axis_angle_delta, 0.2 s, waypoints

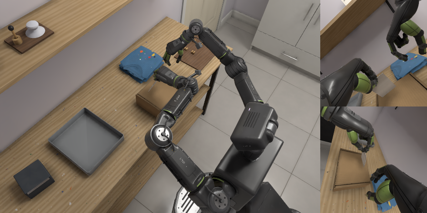R 585 -279 995, 0 0 -100, 59 81 1, 32, tips 15 23 125, 23 70 125, 7 71 125, -10 41 66, -22 39 60. L 573 -135 1005, 56 -3 -83, -83 5 -56, 0, tips 14 -41 123, 18 -51 125, 5 -49 124, -10 -43 56, -22 -42 51. Base. Camera 57 583 2015, 33 -47 -82, -80 -60 3

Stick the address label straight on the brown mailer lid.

right position: 0.0 0.0 0.0; rotation: -1.00 0.00 0.06 0.1; gripper: 3.1; thumb: 0.0 0.0 0.0; index: 0.0 0.0 0.1; middle: -0.1 0.1 0.0; ring: 0.0 0.0 0.0; little: 0.0 0.0 0.0
left position: -0.1 -1.4 0.0; rotation: 0.15 -0.30 -0.94 0.6; thumb: 0.3 -2.1 -0.9; index: 0.1 1.6 -0.8; middle: 0.0 0.6 -0.4; ring: 0.0 0.1 0.1; little: 0.0 0.0 0.0
base: 0.0 0.1 0.0
